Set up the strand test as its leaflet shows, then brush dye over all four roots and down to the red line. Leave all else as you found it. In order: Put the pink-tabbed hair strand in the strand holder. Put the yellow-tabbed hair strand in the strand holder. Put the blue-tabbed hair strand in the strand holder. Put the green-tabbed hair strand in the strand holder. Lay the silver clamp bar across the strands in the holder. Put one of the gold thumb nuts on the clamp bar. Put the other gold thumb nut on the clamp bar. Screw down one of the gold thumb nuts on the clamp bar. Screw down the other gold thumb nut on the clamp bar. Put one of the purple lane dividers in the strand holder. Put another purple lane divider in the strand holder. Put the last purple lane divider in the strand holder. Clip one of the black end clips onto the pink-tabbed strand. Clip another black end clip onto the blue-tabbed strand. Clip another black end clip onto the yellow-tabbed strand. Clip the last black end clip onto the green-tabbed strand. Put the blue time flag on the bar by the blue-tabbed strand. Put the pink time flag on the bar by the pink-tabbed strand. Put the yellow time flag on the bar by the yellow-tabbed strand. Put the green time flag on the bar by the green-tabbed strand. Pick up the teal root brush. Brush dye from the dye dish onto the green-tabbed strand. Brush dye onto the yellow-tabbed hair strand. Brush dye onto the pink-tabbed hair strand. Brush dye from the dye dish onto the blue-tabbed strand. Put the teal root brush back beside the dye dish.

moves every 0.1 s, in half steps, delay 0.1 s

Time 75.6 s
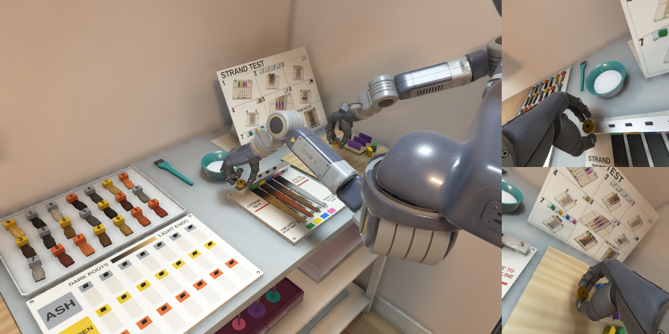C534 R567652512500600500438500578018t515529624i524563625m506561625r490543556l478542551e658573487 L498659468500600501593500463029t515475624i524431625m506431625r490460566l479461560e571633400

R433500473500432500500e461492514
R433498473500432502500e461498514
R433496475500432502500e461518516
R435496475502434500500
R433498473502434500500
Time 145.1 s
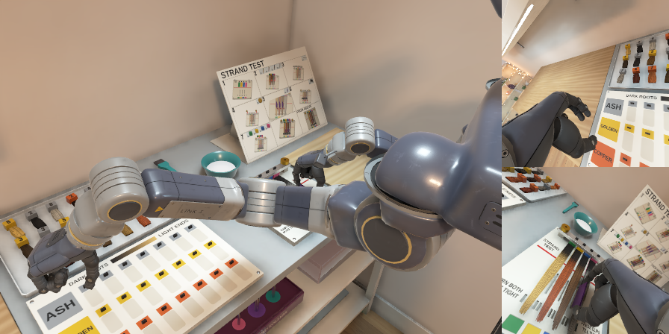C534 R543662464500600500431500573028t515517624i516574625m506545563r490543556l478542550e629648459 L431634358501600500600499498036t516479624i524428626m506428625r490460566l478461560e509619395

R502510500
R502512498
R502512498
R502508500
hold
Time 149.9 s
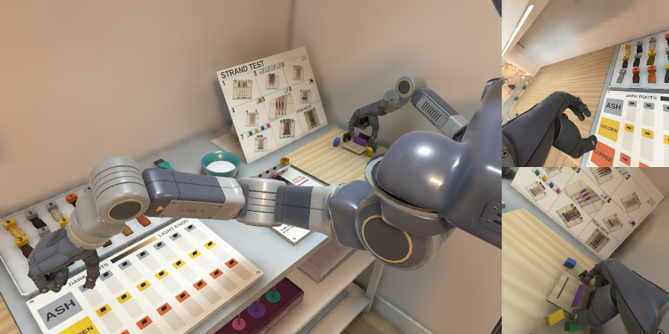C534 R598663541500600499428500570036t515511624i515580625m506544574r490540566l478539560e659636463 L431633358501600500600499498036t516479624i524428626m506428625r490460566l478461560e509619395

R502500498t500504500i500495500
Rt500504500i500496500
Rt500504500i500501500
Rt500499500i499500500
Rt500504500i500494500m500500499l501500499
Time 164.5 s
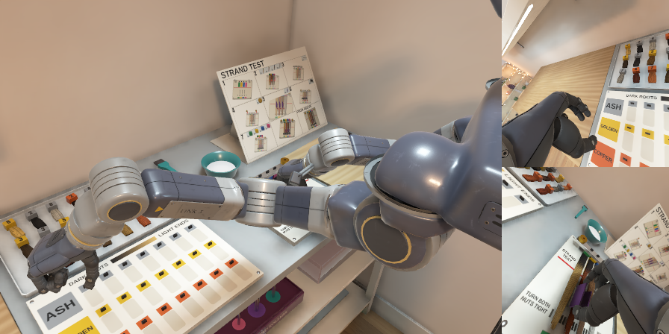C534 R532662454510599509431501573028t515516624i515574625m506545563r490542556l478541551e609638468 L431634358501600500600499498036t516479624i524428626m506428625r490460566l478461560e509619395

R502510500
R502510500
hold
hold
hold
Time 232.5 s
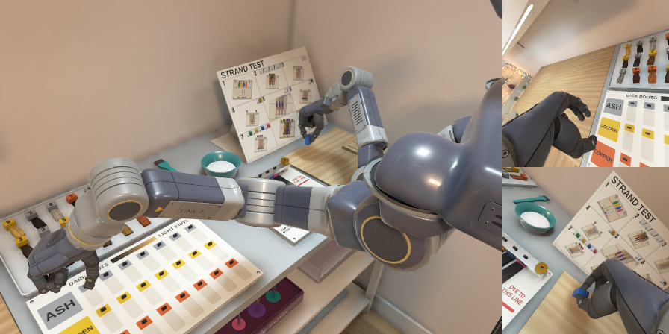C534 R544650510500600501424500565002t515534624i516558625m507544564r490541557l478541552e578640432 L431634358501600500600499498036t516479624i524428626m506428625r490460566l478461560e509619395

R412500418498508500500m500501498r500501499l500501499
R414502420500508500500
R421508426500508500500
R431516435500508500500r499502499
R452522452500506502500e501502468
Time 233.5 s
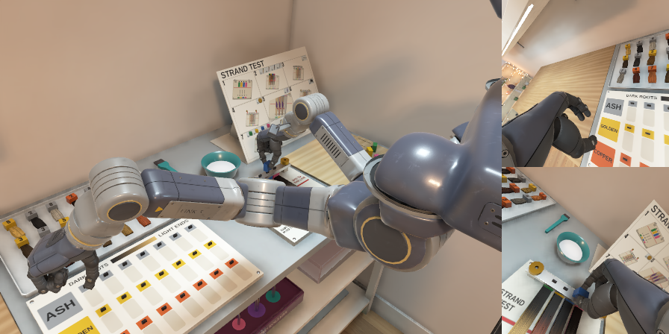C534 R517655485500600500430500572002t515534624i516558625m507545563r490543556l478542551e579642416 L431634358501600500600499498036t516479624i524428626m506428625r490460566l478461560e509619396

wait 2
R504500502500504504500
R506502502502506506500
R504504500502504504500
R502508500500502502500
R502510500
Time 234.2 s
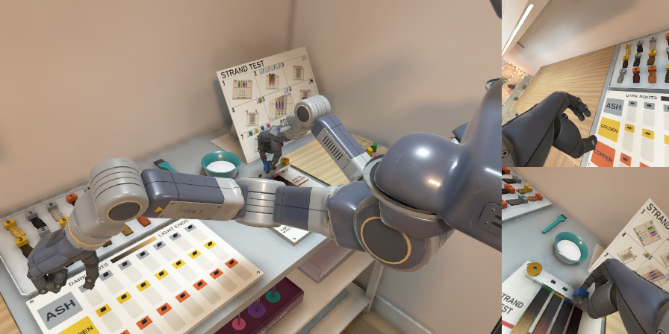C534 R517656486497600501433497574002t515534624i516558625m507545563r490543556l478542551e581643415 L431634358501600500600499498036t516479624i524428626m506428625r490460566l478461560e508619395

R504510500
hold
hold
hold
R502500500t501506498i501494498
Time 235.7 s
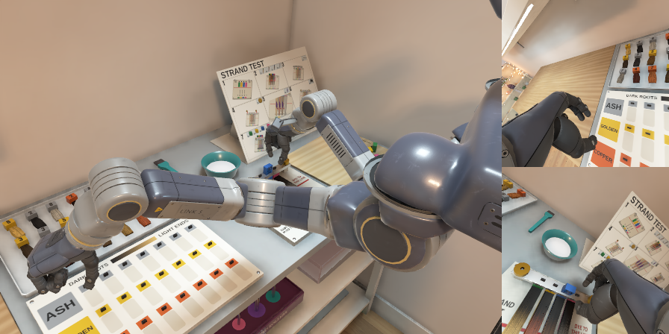C534 R526650489498600502448497585017t515525624i515570625m507544570r490540561l478540555e580643415 L431634358501600500600499498036t516479624i524428626m506428625r490460566l478461560e508619395

R579496526500548500500m500500502r500500502l501499504
R581500526498550498500m500500502r500500502
R581500526498550498500r500500502e500498498
R579498526500550498500m500500502r500500502
R579498524500550498500m500500502r500500502
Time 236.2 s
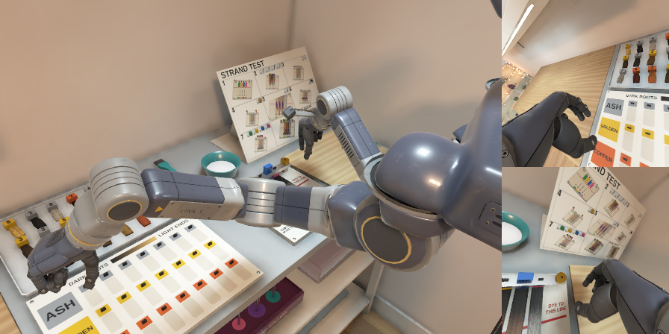C534 R548650496499600502493498600018t515524625i515570625m506543573r490540565l479539559e582644414 L431634358501600500600499498036t516479624i524428626m506428625r490460566l478461560e509619395

R581500526500550500500
R581500526498550500500
R581500526498550498500
R581500526500550498500
R581500524500550500500
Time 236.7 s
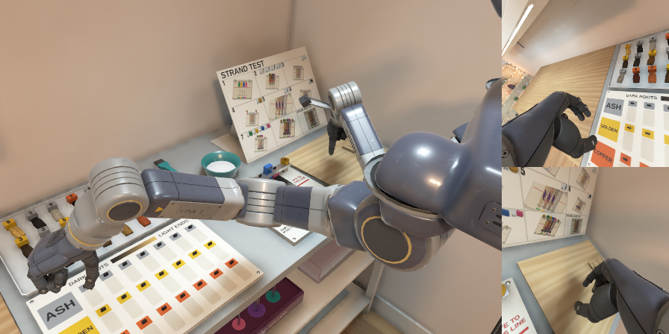C534 R570650503500600501541499591018t515524625i515570625m507543574r490540566l479539559e581644418 L431634358501600500600499498036t516479624i524428626m506428625r490460566l478461560e509619395

R579498524500548500500
R579498526498548500500e481482531
R581502526498550500500e480480535
R581506524500550498500
R579512524500548498500
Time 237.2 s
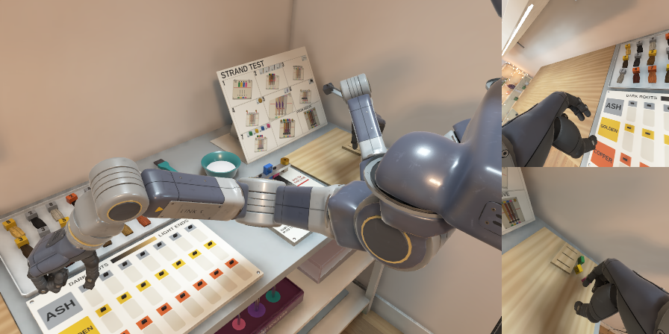C534 R592651511500600500579500562018t515524625i515570625m507543574r490540566l479539559e578640427 L431634358501600500600499498036t516479624i524428626m506428625r490460566l478461560e509619395

R575530525500546500500
R567548521500542500500
R549544514500530500500
R528530507500516500500
R514514503500508500500
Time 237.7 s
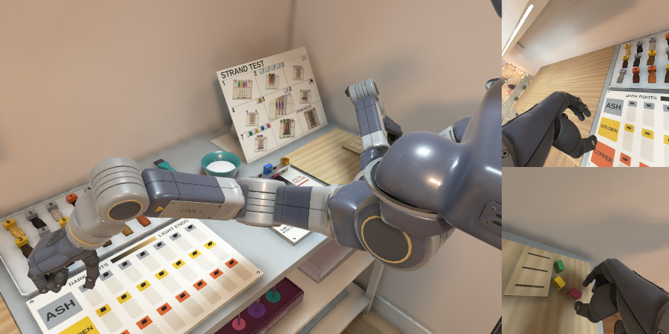C534 R607660516500600500595500533018t515524625i515570625m507543574r490540566l479539559e579640434 L431633358501600500600499498036t516479624i524428626m506428625r490460566l478461560e509619395

R504504500
hold
hold
R500514500500498500500t500505500i500496500
R500528500500496500500t500506500i500495500
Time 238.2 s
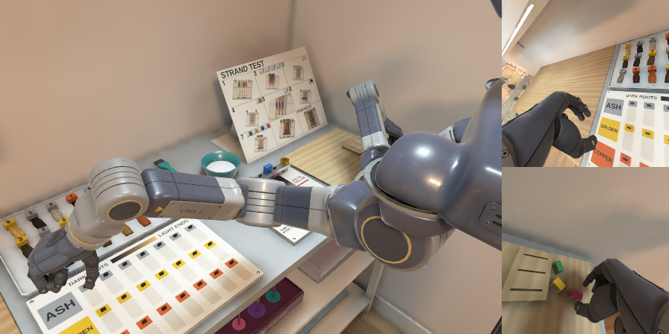C534 R607662516500600500595500532016t515525625i515569625m507543574r490540566l479539559e580640434 L431634358501600500600499498036t516479624i524428626m506428625r490460566l478461560e509619395

R500528500t500506500i500495500
R500520500t500506500i500495500
Rt500505500i500495500
Rt500505500i500495500
Rt500505500i501495500
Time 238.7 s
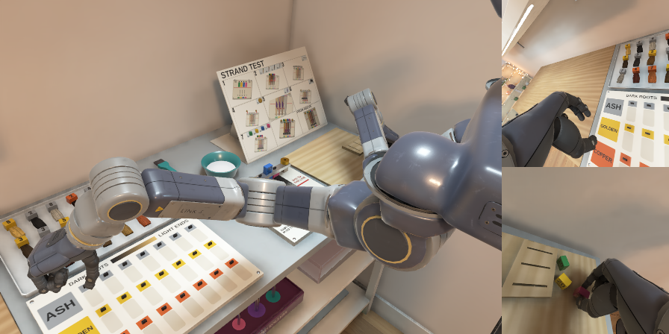C534 R607667516500600500594500533004t515533625i515561626m507543574r490540566l479539559e582642433 L431634358501600500600499498036t516479624i524428626m506428625r490460566l478461560e509619395

Rt500506500i501494500
Rt501505498i501495498m500500499
Rt501510496i501491496m500500497r500500498l500501498
Rt501514495i502487495r500500497l501500497
R502496498m500500497l501500497
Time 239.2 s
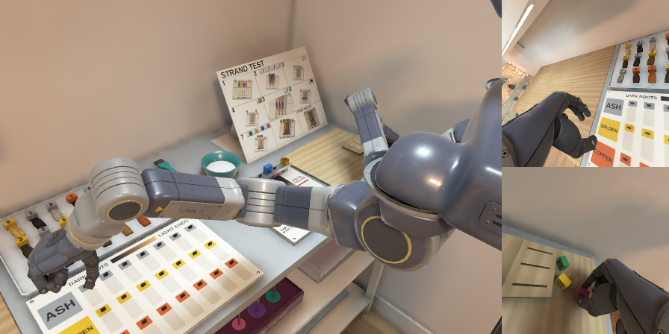C534 R607667516500600500594500533001t515535624i516559625m507543572r490540564l479539558e582642433 L431634358501600500600499498036t516479624i524428626m506428625r490460566l478461560e509619395

R494480496502494500500m500500497r500500497l501501497
R482460493502486500500m500500497r500500497l501501498
R463438488500474500500m500500497l500500498e480484491
R445426484500462500500m500500497r500500497l500500498e475480485
R435442479500456500500
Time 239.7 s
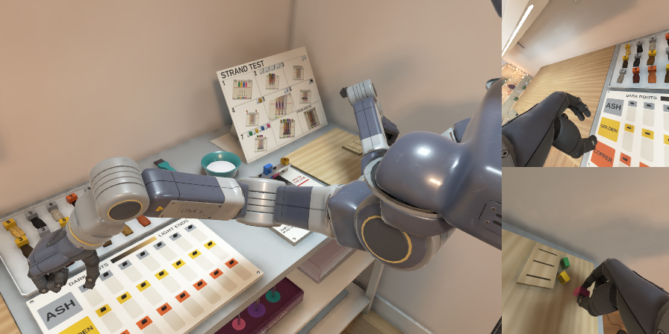C534 R599654514500600500586500551001t515536624i516559625m507544568r490540560l479540554e578640430 L431634358501600500600499498036t516479624i524428626m506428625r490460566l478461560e509619395

R431466477500452500500m500500497r500501497l500501498
R429486477500448500500
R429496477498448500500t502513496m500500497l500501498
R429500477498450502500m500501498r500501499
R429500479500450502500
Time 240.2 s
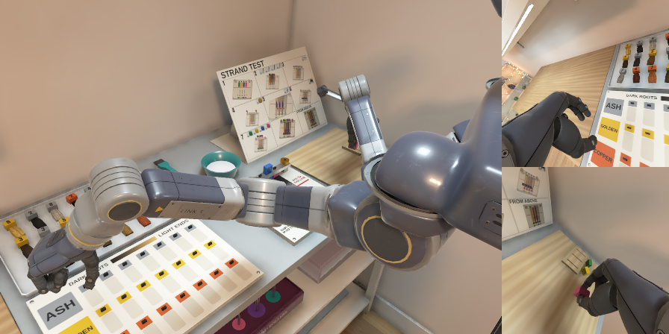C534 R579650507500600500553500585001t515536624i516560625m507544564r490541557l478541551e580642421 L431634358501600500600499498036t516479624i524428626m506428625r490460566l478461560e509619395

R429500479500450500500
R429500477500450500500m500501499r499501499l500501500
R429500477500450502500e501502482
R429498477500450502500
R429498477500450502500
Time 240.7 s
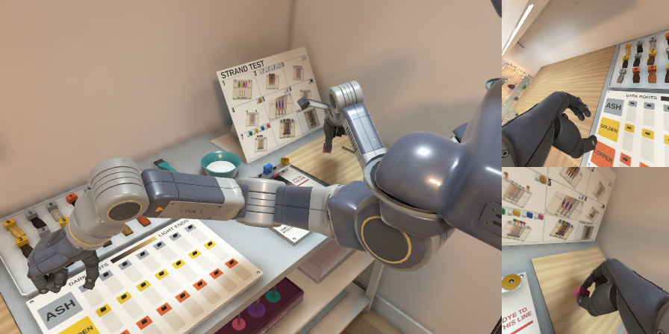C534 R558650501500600500506500600002t515536624i516560625m507546563r490542556l478542551e581644416 L431634358501600500600499498036t516479624i524428626m506428625r490460566l478461560e509619395

R429500479500450502500
R429500479500450502500
R429498477500450500500
R429498477500450500500
R431500479500452502500
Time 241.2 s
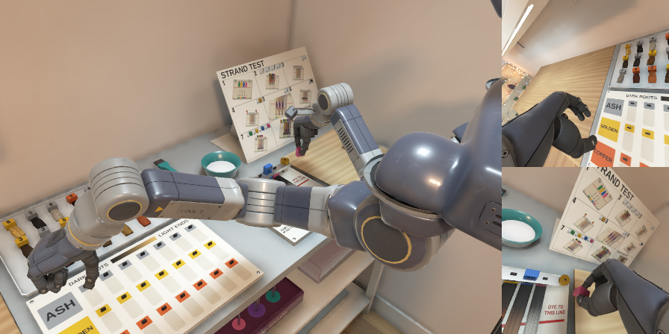C534 R537650495501600500458500591002t515536624i516560625m507546563r490542556l478542551e580643417 L431634358501600500600499498036t516479624i524428626m506428625r490460566l478461560e509619395

R435510481500454502500
R443518483500460502500
R461524488500472502500
R478524491500482502500e500500498
R492514496
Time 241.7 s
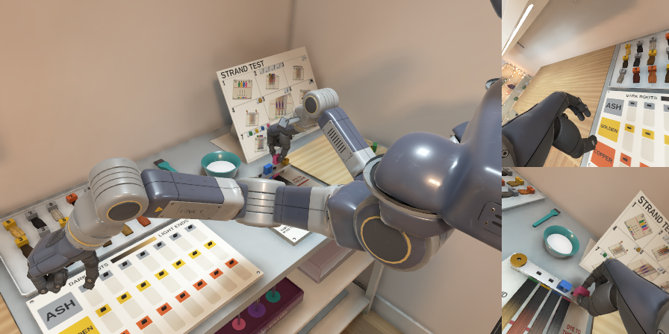C534 R523655491500600500431500573002t515536624i516560625m507546563r490542556l478542551e580642418 L431634358501600500600499498036t516479624i524428626m506428625r490460566l478461560e509619395

R498504498500498500500
hold
R504498500
R504498500500500502500
R504500502500502504500
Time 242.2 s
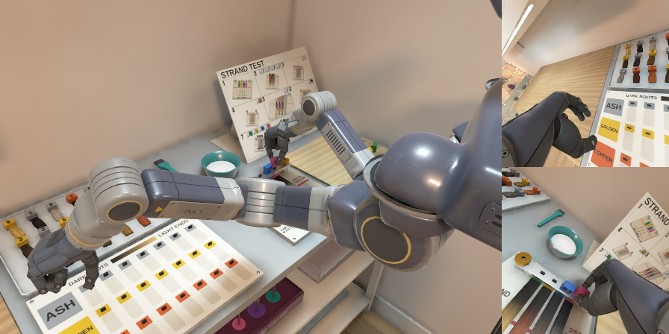C534 R523655490500600500431500572002t515536624i516560625m507546563r490542556l478542551e580642417 L431634358501600500600499498036t516479624i524428626m506428625r490460566l478461560e509619395

R506502502
R504506500500502502500
R504510500
R504512500
R502510502
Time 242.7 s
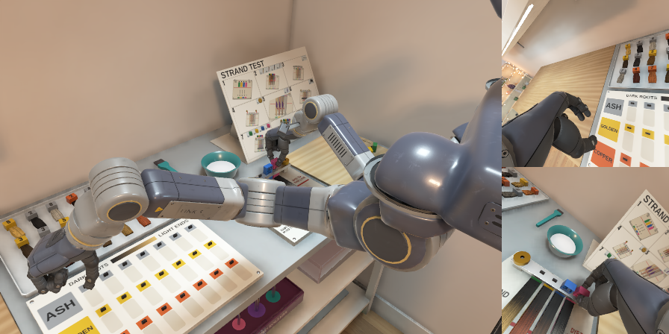C534 R523658491498600501432498573002t515536624i516560625m507546563r490542556l478542551e582644417 L431634358501600500600499498036t516479624i524428626m506428625r490460566l478461560e509619395

R502506500
hold
hold
hold
R502500500t501506498i501493498
R502502500t500499500i500499500
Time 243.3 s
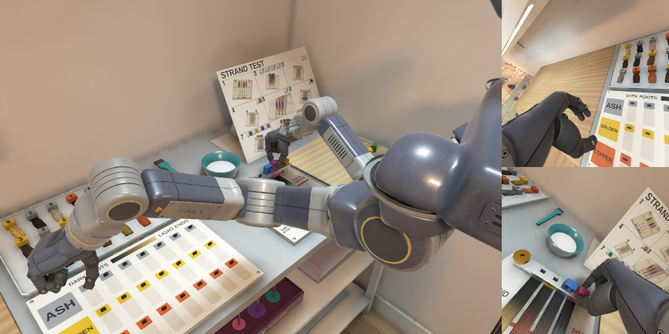C534 R523659491498600501432498573002t515536624i516560625m507546563r490542556l478542551e582644417 L431634358501600500600499498036t516479624i524428626m506428625r490460566l478461560e509619395

Rt500498500i500501500
R504498500t500498500i500503500
R504496500t500497500i500504500
R504492500t500492500i499508500m500500502r500499502l500499501
R504478502t500491500m500498506r501497503l501498505
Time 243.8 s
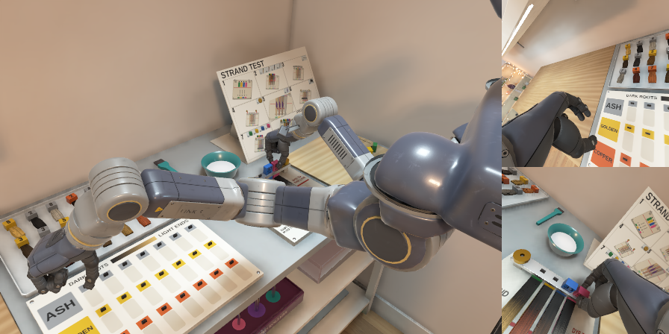C534 R523659491498600501432498573008t515532625i516564626m507546563r490542556l478542551e582644417 L431634358501600500600499498036t516479624i524428626m506428625r490460566l478461560e509619395

R508464504500504500500m500499504r500499506l500499503
R520462507500516500500m499499506r500499504l501499505
R535466512500526500500m499501504r500500503l501499504
R549480520500538500500r500500502
R561494527500548500500m500500502r500500502l500499502
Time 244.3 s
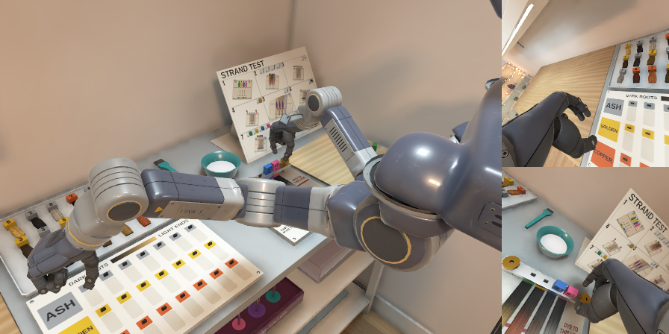C534 R528650493498600501443498582018t515524625i515570626m506544570r490540562l479540558e579642417 L431634358501600500600499498036t516479624i524428626m506428625r490460566l478461560e509619395

R569500529500552498500m500500502r500500502
R569500531500554498500m500500502r500500502l500500501
R569500531500556500500m500500502r500500502e494494500
R571500529498556500500
R569500529498554500500m500500502
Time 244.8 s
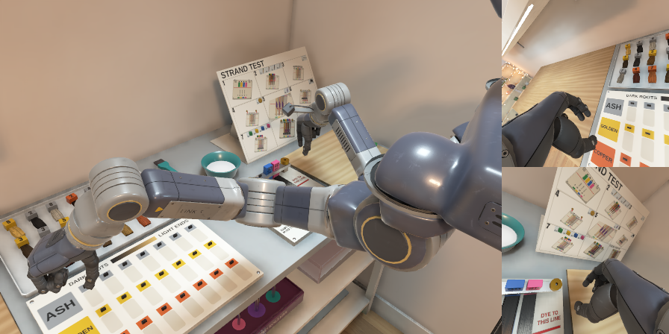C534 R547650502499600501492499600018t515524625i515570626m506544573r490540565l478539559e579642417 L431634358501600500600499498036t516479624i524428626m506428625r490460566l478461560e509619395

R569500531500554498500
R569500531500554498500m500500501
R569500531500554500500
R569500529500554500500
R569500529498554500500
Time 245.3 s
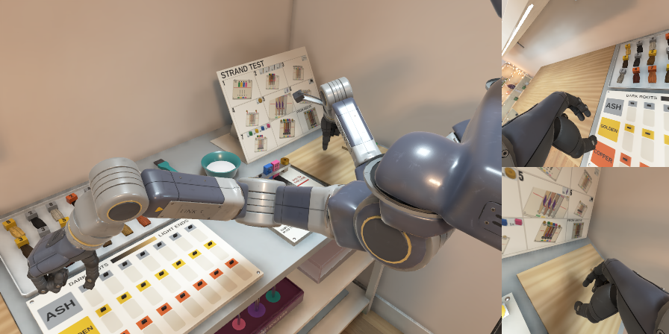C534 R566650510499600501543500590018t515524625i515570626m506544574r490540566l478539559e576639423 L431634358501600500600499498036t516479624i524428626m506428625r490460566l478461560e509619395

R569500531498554500500
R569500531500554498500
R569498529500554498500e484474545
R569500529500554500500e486470549
R569506529500554500500
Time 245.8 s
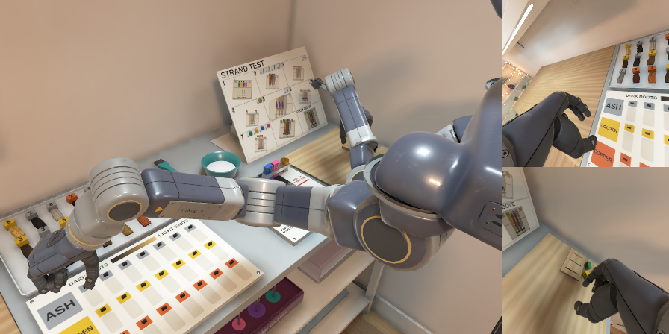C534 R585650519500600500583500556018t515524625i515570626m506544574r490540566l478539559e572633435 L431634358501600500600499498036t516479624i524428626m506428625r490460566l478461560e509619395

R569516529500554500500
R563534527500550500500
R555546524500542500500
R541542516500530500500
R524528509500520500500
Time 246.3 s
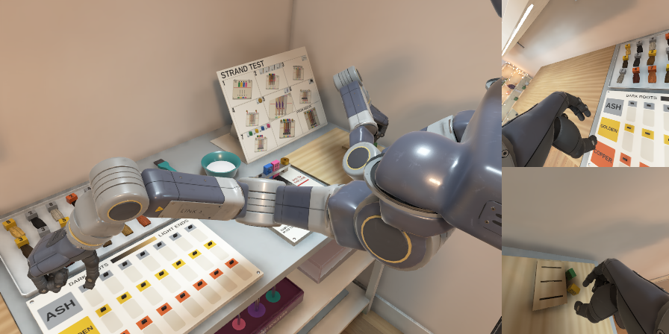C534 R602659526500600499599500512018t515524625i515570626m506544574r490540566l478539559e575630448 L431634358501600500600499498036t516479624i524428626m506428625r490460566l478461560e509619395

R512514503
hold
hold
hold
R500512496t500506500i500493500
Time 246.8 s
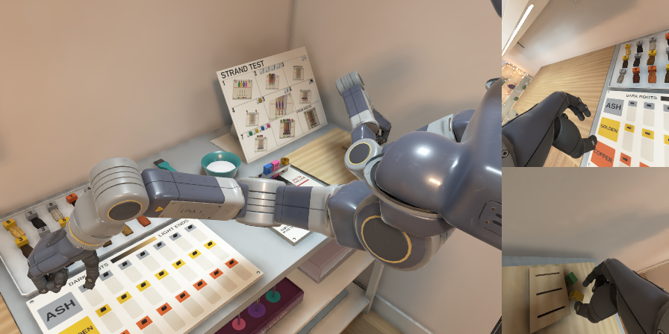C534 R604661527500600499600500506018t515524625i515570626m506544574r490540566l478539559e576630449 L431634358501600500600499498036t516479624i524428626m506428625r490460566l478461560e509619395

R500524496502498500500
R500520498t500506500i501493500
R500512498t500505500i501493500
Rt500505500i501493500
Rt500505500i501493500
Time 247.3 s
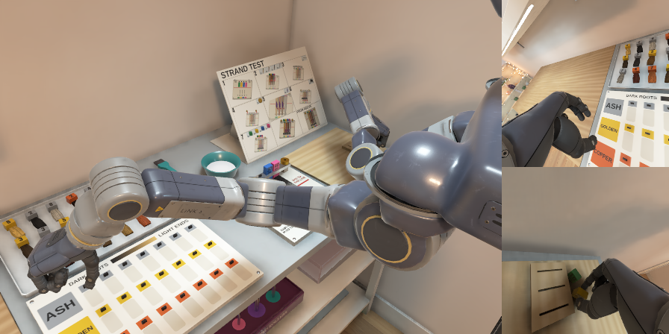C534 R603666527500600500600500507005t515532625i516559626m506544574r490540566l478539559e577632447 L431634358501600500600499498036t516479624i524428626m506428625r490460566l478461560e509619395

R502498500t500501499
Rt501506498i501493497m500500499
Rt501511496i501489495m500500497r500500497l501500498
Rt502515496i502487495
Rt501514496m500500497r500500497l501500497
